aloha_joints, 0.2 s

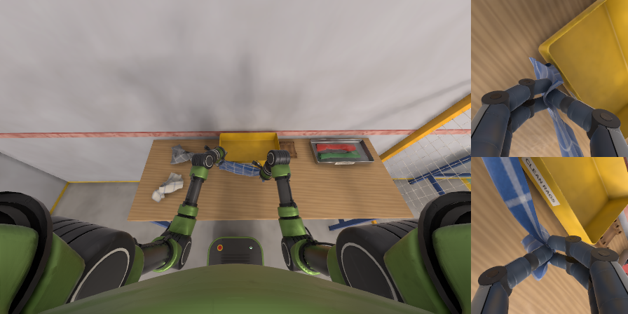R joints -6 -2 108 16 -110 38, 504 -164 186, 49 -8 -87, 74 -49 47, 0, tips 0 -6 142, 12 7 144, -12 6 144. L joints -12 0 101 25 -48 141, 573 81 187, 31 -8 -95, 72 -63 29, 0, tips 0 5 141, 12 -6 144, -12 -5 144. Torso joints 837. Base. Head 0 58. Camera 102 0 978, 53 0 -85, 0 -100 0
[-0.204, -0.006, 1.761, 0.440, -0.838, 2.459, 0.00, 0.000, 0.005, 0.141, 0.012, -0.006, 0.144, -0.012, -0.005, 0.144, -0.110, -0.029, 1.886, 0.280, -1.913, 0.664, 0.00, 0.000, -0.006, 0.142, 0.012, 0.007, 0.144, -0.012, 0.006, 0.144, 0.837, 0.000, 0.000, 0.000, -0.001, 1.014]

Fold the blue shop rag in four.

[-0.226, -0.028, 1.775, 0.371, -0.779, 2.532, 0.00, 0.000, -0.016, 0.128, 0.012, 0.010, 0.135, -0.012, 0.012, 0.135, -0.099, -0.008, 1.862, 0.254, -1.904, 0.589, 0.00, 0.000, 0.015, 0.128, 0.012, -0.010, 0.135, -0.012, -0.010, 0.135, 0.837, 0.000, 0.000, 0.000, -0.001, 1.013]
